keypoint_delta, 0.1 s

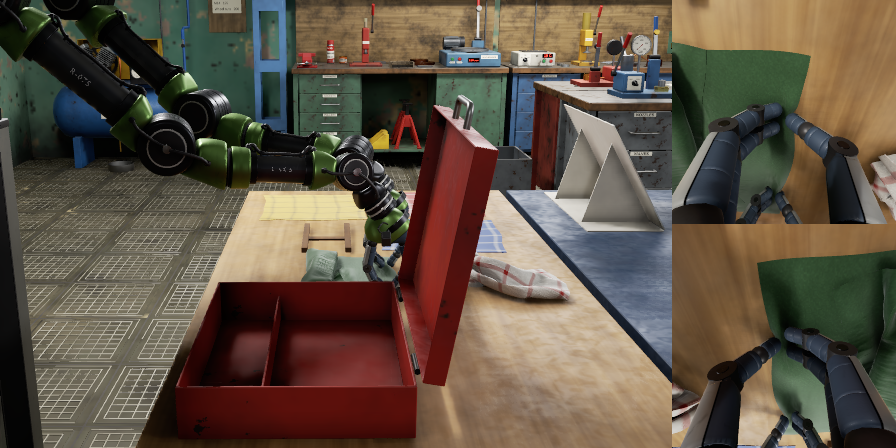R 99 529 1466, 0 100 0, -100 0 2, 4, tips 0 -12 145, 12 9 146, -12 9 146. L 107 528 1620, 0 100 0, 100 0 -2, 4, tips 0 10 145, 12 -11 146, -12 -11 146. Base. Camera 545, 0 27 96, 100 0 0

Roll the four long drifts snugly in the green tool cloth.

R496502500494500499503500499t500504500i500496500m500496500 L495502500494501500503500500t500495500i500504500m500504500 B500500500
